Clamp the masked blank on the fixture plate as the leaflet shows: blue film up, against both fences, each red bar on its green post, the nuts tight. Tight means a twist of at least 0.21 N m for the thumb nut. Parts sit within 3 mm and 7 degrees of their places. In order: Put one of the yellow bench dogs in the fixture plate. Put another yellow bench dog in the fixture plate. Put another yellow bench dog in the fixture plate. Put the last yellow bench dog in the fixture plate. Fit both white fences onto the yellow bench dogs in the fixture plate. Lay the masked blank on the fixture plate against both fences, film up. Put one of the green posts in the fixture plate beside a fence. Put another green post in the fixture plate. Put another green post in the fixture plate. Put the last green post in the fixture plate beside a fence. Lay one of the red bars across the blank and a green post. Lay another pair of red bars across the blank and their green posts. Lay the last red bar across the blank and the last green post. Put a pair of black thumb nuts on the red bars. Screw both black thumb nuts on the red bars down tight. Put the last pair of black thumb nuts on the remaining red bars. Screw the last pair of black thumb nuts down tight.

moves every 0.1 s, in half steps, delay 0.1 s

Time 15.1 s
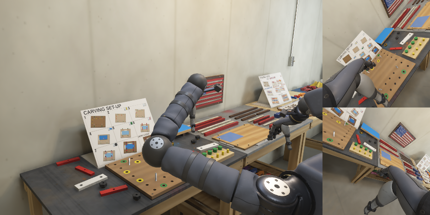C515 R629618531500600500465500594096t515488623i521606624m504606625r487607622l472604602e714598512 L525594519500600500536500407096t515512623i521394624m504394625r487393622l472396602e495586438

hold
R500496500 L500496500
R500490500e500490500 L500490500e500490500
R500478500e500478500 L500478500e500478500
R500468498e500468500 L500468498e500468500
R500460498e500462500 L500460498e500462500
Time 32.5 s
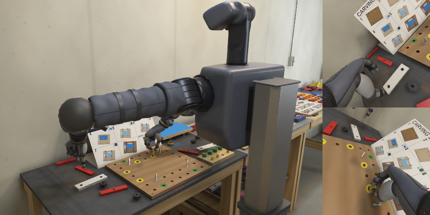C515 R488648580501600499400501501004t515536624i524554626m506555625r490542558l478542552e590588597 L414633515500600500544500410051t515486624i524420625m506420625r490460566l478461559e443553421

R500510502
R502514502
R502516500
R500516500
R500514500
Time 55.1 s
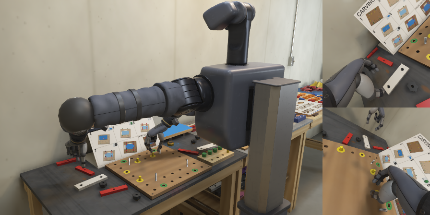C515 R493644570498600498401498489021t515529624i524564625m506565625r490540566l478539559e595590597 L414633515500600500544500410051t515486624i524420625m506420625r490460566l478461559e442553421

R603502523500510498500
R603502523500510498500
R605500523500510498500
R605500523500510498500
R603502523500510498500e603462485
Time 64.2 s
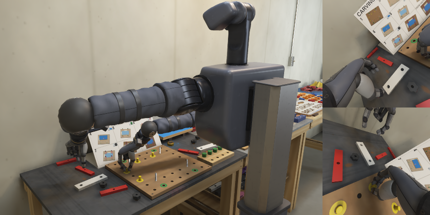C515 R459653538501600499402501522005t516537624i523557625m506556625r490542557l478541552e555597569 L414633515500600500545500411051t515486624i524420625m506420625r490460566l478461559e442554422

R500496500t500497500i500503499m500503499 L517510515500490500500
R500482500t500496499i500504499m500504499 L517512517500490500500
R504464502t500494500i500506500m500507500r500500502l500500502 L519516517500490500500
R521458515500504500500i500504500l500500503 L517526517500488500500
R542462530500510500500t499496500i500503500m500505500r500498506l500500503e530490543 L515534513500484500500e489512525
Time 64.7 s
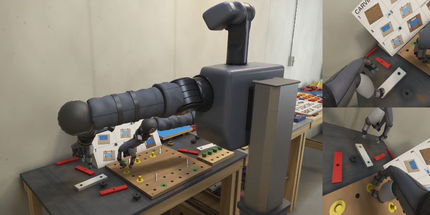C515 R460648538501600499403501522017t516531624i523563625m506562625r490542558l478541553e555596570 L419637519500600500553500415051t515486624i524420625m506420625r490460566l478461559e441556425

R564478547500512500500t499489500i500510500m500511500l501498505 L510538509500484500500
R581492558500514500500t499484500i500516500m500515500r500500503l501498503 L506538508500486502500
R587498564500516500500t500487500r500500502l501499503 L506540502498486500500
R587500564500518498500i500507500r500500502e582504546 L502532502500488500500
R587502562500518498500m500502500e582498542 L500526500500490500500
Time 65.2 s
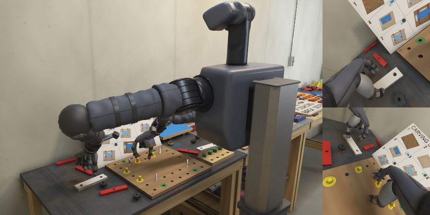C515 R479644553500600499406500535049t515515624i523579625m507579625r490541564l479539558e571597583 L421648521501600500565500424051t515486624i524420625m506420625r490460566l478461559e438560431

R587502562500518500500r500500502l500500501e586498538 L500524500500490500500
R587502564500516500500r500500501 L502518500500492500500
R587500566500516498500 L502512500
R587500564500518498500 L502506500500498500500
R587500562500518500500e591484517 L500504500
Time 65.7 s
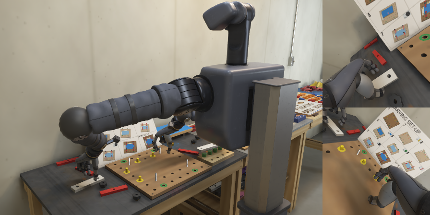C515 R503644570500600499414500550051t515514624i524580625m507579625r490540566l478539560e595597593 L421653521501600500569500428051t515486624i524420625m506420625r490460566l478461559e438563433

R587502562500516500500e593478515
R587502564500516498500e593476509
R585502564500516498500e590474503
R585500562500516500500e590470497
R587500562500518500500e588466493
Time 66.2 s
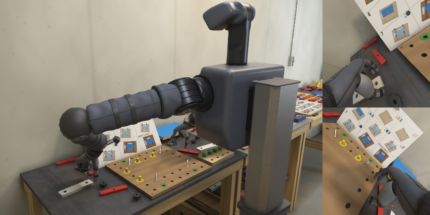C515 R524644586500600500422500562051t515514624i524580625m507579625r490540566l478539560e621591596 L421653521501600500570500428051t515486624i524420625m506420625r490460566l478461559e438564434

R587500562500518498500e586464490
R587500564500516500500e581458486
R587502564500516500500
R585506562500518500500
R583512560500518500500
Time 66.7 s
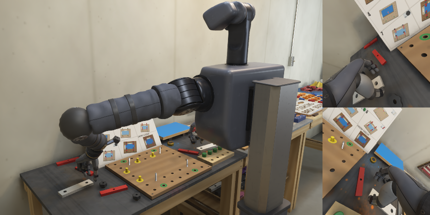C515 R550644605500600499434500575051t515514624i524580625m507579625r490540566l478539560e645580593 L421653521501600500570500428051t515486624i524420625m506420625r490460566l478461559e438564434

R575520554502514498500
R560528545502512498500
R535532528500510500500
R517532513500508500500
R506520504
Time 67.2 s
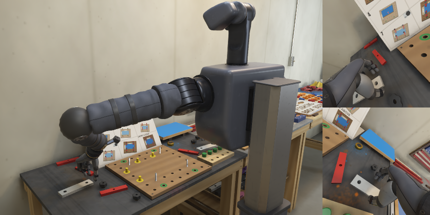C515 R566651617500600500444500583051t515514624i524580625m507579625r490540566l478539560e656575588 L421653521501600500570500428051t515486624i524420625m506420625r490460566l478461559e438564434

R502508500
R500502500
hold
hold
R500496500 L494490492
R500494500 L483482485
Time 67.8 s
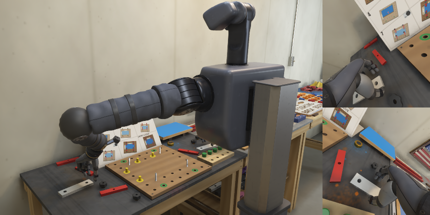C515 R567653617500600500444500583051t515514624i524580625m507579625r490540566l478539560e656576587 L421653521501600500570500428051t515486624i524420625m506420625r490460566l478461559e438564434

R500498500 L471484473
R500504500 L460492462
L454500458
L456506460
L469512472
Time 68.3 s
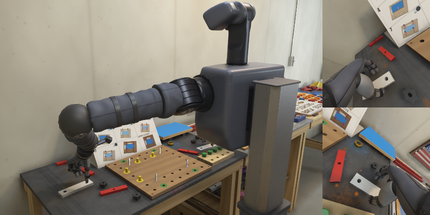C515 R567653617500600500444500583051t515514624i524580625m507579625r490540566l478539560e656576587 L413650514501600500570500428051t515486624i524420625m506420625r490460566l478461559e440559428

L483514485
L494512494
L498506498
hold
hold
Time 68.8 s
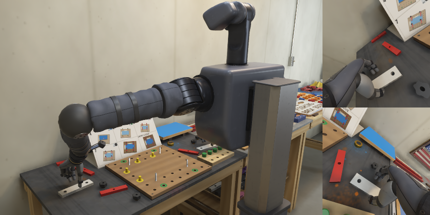C515 R566653617500600500444500583051t515514624i524580625m507579625r490540566l478539560e656576587 L408653509501600500570500428051t515486624i524420625m506420625r490460566l478461559e440559427

R500510498 L500508500
R500520498 L500518500
R500524500 L500524500
R500522500t500504500i500496500m500496500 L500524500t500496500i500504500m500504500
R500518500t500512500i500488500m500488500 L498518498500498502500t500488500i500512500m500512500
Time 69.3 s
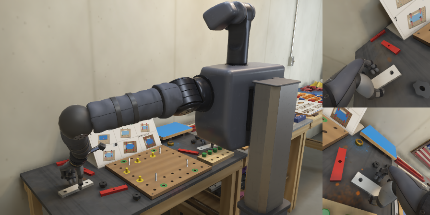C515 R567657617500600500444500583051t515514624i524580625m507579625r490540566l478539560e655578587 L408656509501600500570500428051t515486624i524420625m506420625r490460566l478461559e440561428

R500510500t500512500 L500510500t500488500m500512500
R500504500t500505500i500499500m500499500 L500504500t500496499i500502499m500502499
Rt501509498i500499499m500499498r500500497l501500498 Lt501491498i499503499m500502498r500499498l501500498
Rt501515496i499495498m499495497 Lt501484496i499506498m500505497r500500497
Ri499493499m499493498r500500497l501500497 Lt501484497i499508499m500507498r500500497l501500497
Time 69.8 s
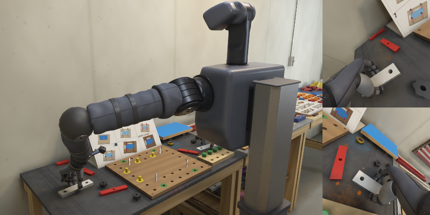C515 R566659617500600500444500583036t515522625i524573625m507573625r490540565l479539559e654579587 L408659509500600500570500429036t515479624i524428625m506428625r490460565l479461559e439562429

Rt501515497i499490499m499491498r500500497 Li499509498m500508498r500500497
Rm500491498l501500498 Lr500500497l501500498
R500498500r500500497l500500498 L500498500t501485496r500500497l500500498
R500486498i499492498l500500498e502488504 L500486500500504500500t501484496r500500497l500500498
R498472498t501516496m500493498r500501497l500500498e502482506 L502470500500510500500
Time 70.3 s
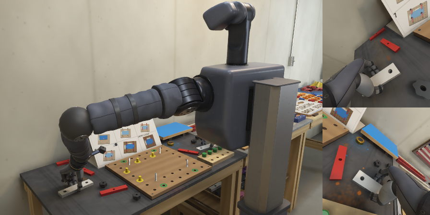C515 R566659617500600500444500583034t515523624i523571625m506571625r490540561l479539555e654579587 L408659509500600500570500429034t515477624i524429625m506429625r491460561l479461555e439562429

R490456495 L508462502500518500500r500499498l500499498
R477448487500498500500r500501498l500501498 L518460505500526500500
R457450478 L530464508500532500500
R436458469500496500500r500501498l500501498 L541468514500536500500r499499498l500499499
R424466464 L547476516500538500500
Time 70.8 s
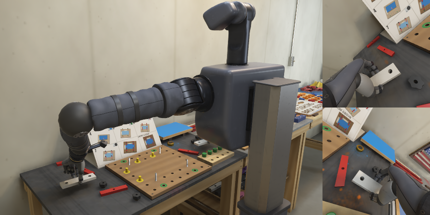C515 R561648614500600500444500583034t515523624i523571625m506571625r490541558l478540552e653576589 L411650510500600500555500417034t515477624i524429625m506429625r491459558l479460552e441557425

R420474462500496500500 L549482516500538500500
R420484458r499501499l500501499e427530524 L551486517500540498500r500498499l500499499
R420488460500496500500 L553488517500540498500
R418492460 L555494517500538500500
R418494458500496500500 L555496517500538500500
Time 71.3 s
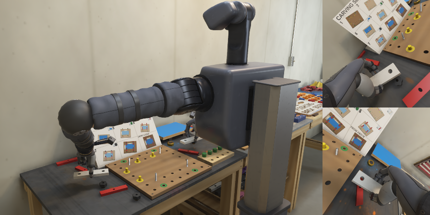C515 R540642604500600500441500581034t515523624i523571625m506571625r490542556l478542551e635585595 L425645515500600500522500402034t515477624i524429625m506429625r490457556l478458551e441556424

R418496458 L555498517500538500500
R418498458500496500500e412524503 L553498517500538500500
R418500458e412518501 L555498517500540500500
R418500460500498502500e412516495 L555498519500540500500
R420500460500496502500 L553500517500538500500
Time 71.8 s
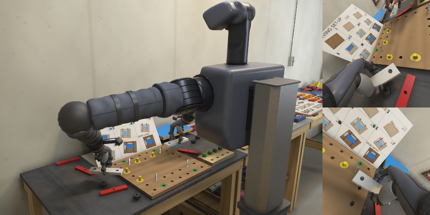C515 R517641592500600500438500579034t515523624i523571625m506571625r490543556l478542551e610593596 L440644520500600500485500401034t515477624i524429625m506429625r490457556l478458551e440558427

R420498460500496500500 L553500517500538498500
R420498458500496500500 L555500517500538498500
R418500458 L555500517500538500500
R420504460500498500500e418502472 L555500517500538500500e490510535
R424506462500496500500e424498472 L553500517500538500500e490510537
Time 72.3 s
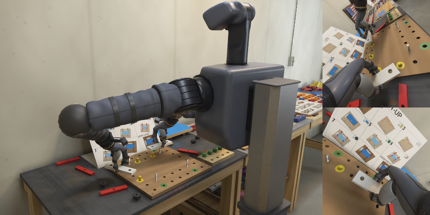C515 R495641581500600500436500577034t515523624i523571625m506571625r490543556l478542551e587596591 L455644525500600500451500413034t515477624i524429625m506429625r490457556l478458551e437562434

R434512467e438502471 L549502516500534500500e492512536
R449518475500498502500e453506472 L541508512500530500500
R469522484e473506479 L526510509500522498500
R488522491 L514512505500514498500
R496514496 L506508502500508500500
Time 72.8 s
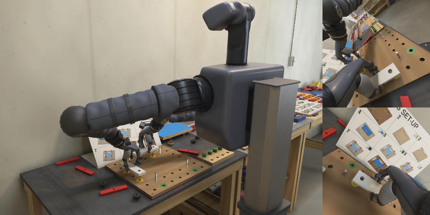C515 R479645573500600500434501576034t515523624i523571625m506571625r490543556l478542551e571597583 L466646528500600500427500431034t515477624i524429625m506429625r490457556l478458551e435565443

R500506500 L502504500
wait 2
R500500500
hold
R500500500500498500500
R502506498498498498500 L500504498
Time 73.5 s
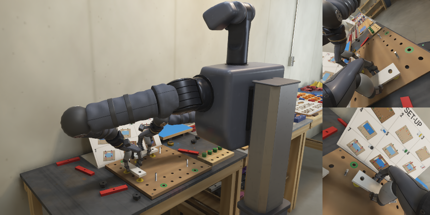C515 R478648573500600500434500575034t515523624i523571625m506571625r490543556l478542551e571598582 L467647529500600500425500434034t515477624i524429625m506429625r490457556l478458551e435566445

R502514498498500496500 L500508498502498498500
R500516498 L500510498
R500516500 L498510500
R502516500498500500500 L500512500
R502516500 L502514500
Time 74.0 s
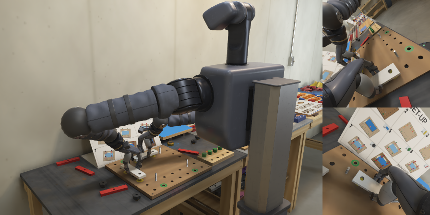C515 R478651572502600499434502575034t515523624i523571625m506571625r490543556l478542551e571599581 L466649528501600501426501433034t515477624i524429625m506429625r490457556l478458551e435566444

R502514500500500500500 L502514500
R500512498 L500514500
R500508498 L500514500
L502514500
hold
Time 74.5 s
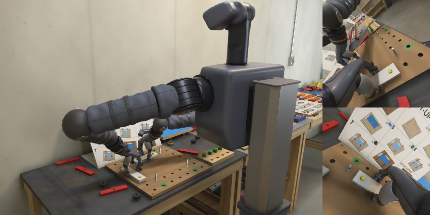C515 R478654572502600498434503575034t515523624i523571625m506571625r490543556l478542551e571600580 L467653528501600501426501433034t515477624i524429625m506429625r490457556l478458551e435568446

hold
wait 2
Rt501512498i500494499m500495499 L500502500t502488498i500506499m500505499
Rt500504500i500498500m500498500 Lt501496500i500502500m500502500
Rt500499500i500501500m500501500 L500500500t500501500i500499500m500499500
R500502500t500498500i500502500m500502500 Lt500502500i500498500m500498500
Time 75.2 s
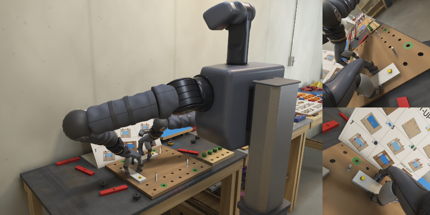C515 R478654572501600498434502575035t515522624i523571625m507571625r490543556l478542551e571600580 L467654528501600501426501433034t515478624i524429625m506428625r490457556l478458551e435569446

Rt500497500i500504500m500504500 Lt500503500i500497500m500497500
Rt500497500i500505500m500505500 Lt500504500i500496500m500496500
Rt500495499i500508500m500507500r500500503l501499504 Lt500506500i500496500m500496500r500502504l500502504
Rt500496499i500508500m500506500r500499503l500499503 Lt500507500i500497500m500497500r500501504l500501503
Rt501497500i500507501m500505501r500498507l501498505 Lt500506500i500498500m500498500r500502507l501502505
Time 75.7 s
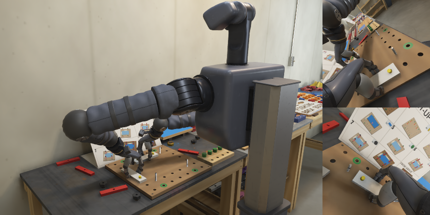C515 R478654572502600498434502575046t514516624i523577625m506578625r490542557l478541553e571600580 L467654528501600501426501433045t515483624i524423625m506423625r490458558l478459553e435569446

Ri500505501m500504501r500499503l500499502 Ll500500503
Rr500500502l500500502 Lr500500503l500500503
R500500502i501503500r500500502l500500502 Lt500499500r500500502l500500502
R500498502i501502500m500501500 L500494502t500498500r500500502
R500484502i501500500r500500502 L500478502t500497500
R502466502500498500500i500496500m500499500r500500502l501500502 L500464500500498500500t500498500r500500502l501500501
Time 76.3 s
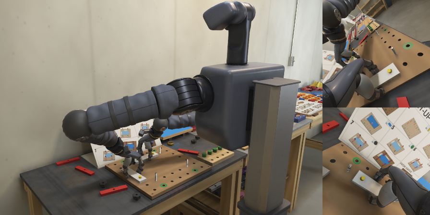C515 R478654572502600498434502575053t515514624i524583626m506582625r490541563l478540557e571600580 L467654528501600501426501433051t515487624i524422625m506421625r490459564l478460558e435569446

R504454506500492500500m500497500r500500502 L502458500500490500500
R509450514498484498500t500494500i499503500m500504500e512470531 L502458502500480500500t500496500i500504500m500504500l501501501
R518458529498474496500t500486500i500513500m500513500r500499501 L506460504500470498500t500495500i500505500m500505500l500501501
R526470543498468496500t500485500i500515500m500514500 L508462508498464498500i500505500m500505500
R531482550496466498500 L515466511498462498500t500496500i500504500m500504500
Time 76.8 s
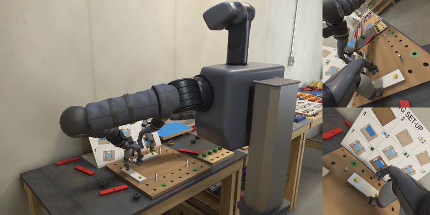C515 R480644574503600498428504569057t515511624i524583626m507583625r490541565l479540559e575594587 L467644529501600501433502426045t515483624i524424625m506423625r490459566l479461559e436564441

R533488554496464498500 L519470515498462498500t500499500i499500500m500501500
R533492556498464496500 L523474519498462500500t500494499i499503499m500503499r500500498l500500499
R533494554498464496500m500501500 L525478521498462500500t500499500i500501500m500501500r500500499l501500500
R533498554498466496500 L527484523500462498500t500494499i500504500m500503499r500500499l500500499
R533498554498466496500 L527488525500462498500t500501501i501499501m500500501r500500501l500500501
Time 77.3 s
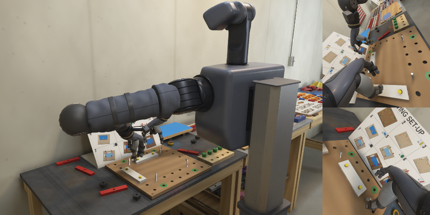C515 R489640590508600497408508538082t515498624i524596626m507595625r490540566l479540559e588588596 L472636533502600500467500406033t515477624i523429625m506429625r490460565l479461559e436563440

R533500554500464496500e531472518 L529490525500460498500
R533500556500464496500 L529492525500460498500
R535500554500466496500 L529496525500462498500e498528546
R533500554500466496500 L529498525500462498500
R533500554500464496500 L529498527500460500500
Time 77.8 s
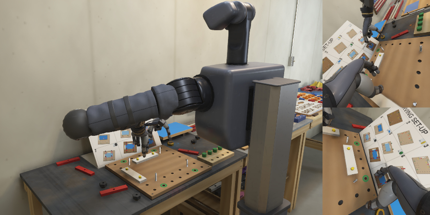C515 R498640605512599499401512506083t515498624i524596626m507595625r490540566l479540559e596581601 L480633540504600500502500400034t515478625i524428626m506429626r490460566l479461560e435569449

R533500554500464496500 L531500526500460498500
R533500554500464496500 L531500524500462498500
R533500552502464496500 L531500524500462498500
R533500552502464496500 L531500524500462500500
R535500552502464496500 L529502525498462500500
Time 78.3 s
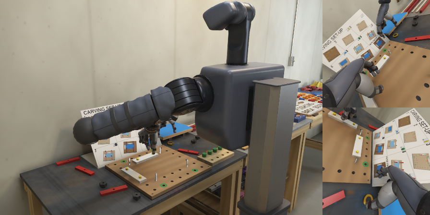C515 R507640620515599504405515473083t515498624i524596626m507595625r490540566l479540559e597579602 L488633547505600502538500408034t515478625i524428626m506429626r490460566l479461560e438581465

R533500552502464496500 L529502525498462498500e530536575
R533502552504466496500 L529504525500464498500
R528504547504470496500 L527506521500466500500
R524508537502474496500 L523508517500470500500
R515512525502480498500 L515510511500478500500
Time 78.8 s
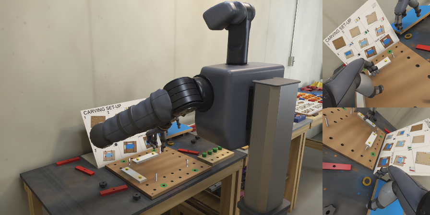C515 R516640634516598511419519445083t515498624i524596626m507595625r490540566l479540559e590577601 L496634554506600504568499427034t515478625i524428626m506429626r490460566l479461560e446592484

R509514512502486498500 L506512504500484500500
R502508504502492498500 L502508500
hold
hold
hold
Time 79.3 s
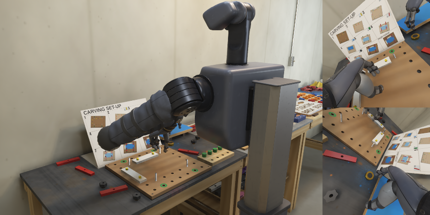C515 R519643638516598514426521436083t515498624i524596626m507595625r490540566l479540559e585577600 L498636555505600505577499436034t515478625i524428626m506429626r490460566l479461560e450596488

B502500500
B510500500
B524500500
B538500498
R494508508498500500500 B547499495
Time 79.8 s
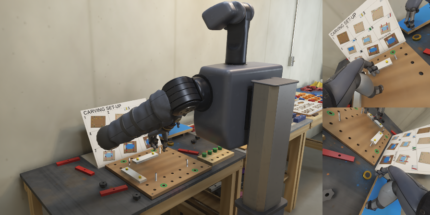C515 R515642640516598514426521436083t515498624i524596626m507595625r490540566l479540559e582577605 L496635557505600505577500436034t515478625i524428626m506429626r490460566l479461560e448596491

B547499496
R502502502 B539499498
B526500500
hold
hold
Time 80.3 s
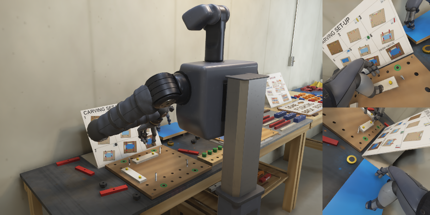C515 R503644661516598513426520436083t515498624i524596626m507595625r490540566l479540559e571577622 L483637578506600504577498436034t515478625i524428626m506429626r490460566l479461560e436596510

hold
hold
hold
hold
hold
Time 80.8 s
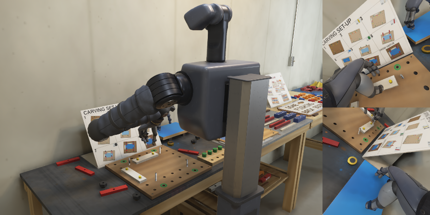C515 R504643660515598514426521436083t515498624i524596626m507595625r490540566l479540559e571577622 L484636577505600505577499436034t515478625i524428626m506429626r490460566l479461560e436596510

hold
hold
hold
R492492494
R483484487
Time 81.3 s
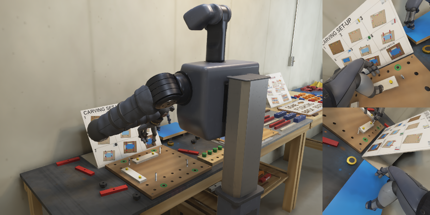C515 R503643659515598514426521436083t515498624i524596626m507595625r490540566l479540559e570577622 L483636577505600505577499436034t515478625i524428626m506429626r490460566l479461560e435596510

R473486473
R466496464
R472508469
R483516483
R492514494
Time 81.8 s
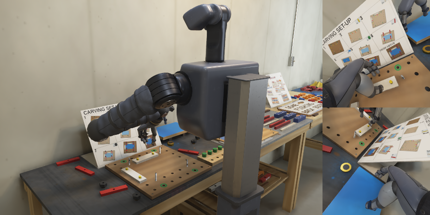C515 R497641653516598514426521436083t515498624i524596626m507595625r490540566l479540559e569577622 L483636577505600505577499436034t515478625i524428626m506429626r490460566l479461560e435596510

hold
hold
R500500498
hold
hold
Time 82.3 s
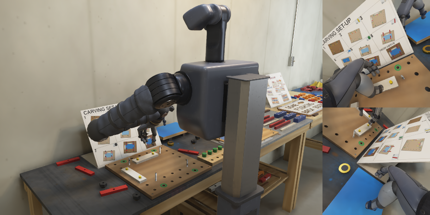C515 R496643652516598513426521436083t515498624i524596626m507595625r490540566l479540559e568578621 L483636577505600505577499436034t515478625i524428626m506429626r490460566l479461560e435596510

hold
hold
hold
R502500498
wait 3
R500510500
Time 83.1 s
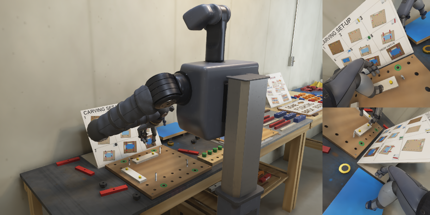C515 R496643652516598513426521436083t515498624i524596626m507595625r490540566l479540559e568578621 L483636577505600505577499436034t515478625i524428626m506429626r490460566l479461560e435596510

R498522502
R498526502
R500522500
R502516502
R504510504
